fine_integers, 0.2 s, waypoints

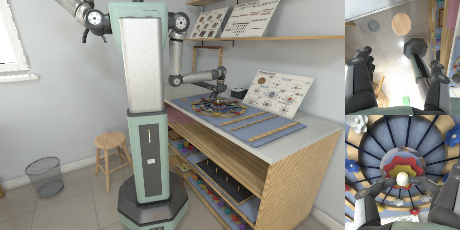R 131 -563 859, -1 1 -100, 99 12 -1, 23, tips 0 -21 129, 23 102 130, 0 19 130, -23 102 130. L 411 330 1315, 0 0 -100, 0 -100 0, 126, tips 0 76 145, 23 -74 147, 0 -74 147, -23 -74 147. Base. Camera -1118 34 1308, 91 -17 -38, -19 -98 -2
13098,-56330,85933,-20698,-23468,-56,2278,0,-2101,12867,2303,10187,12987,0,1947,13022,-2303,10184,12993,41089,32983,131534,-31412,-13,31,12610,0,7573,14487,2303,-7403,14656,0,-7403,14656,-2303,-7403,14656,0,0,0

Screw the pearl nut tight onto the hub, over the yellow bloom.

13073,-56328,85788,-24688,-19284,72,643,0,-1723,12691,2303,9563,13506,0,1087,12661,-2303,9649,13428,41096,32991,131529,-31422,-13,24,12610,0,7574,14486,2303,-7403,14656,0,-7403,14656,-2303,-7404,14656,-2,1,-1
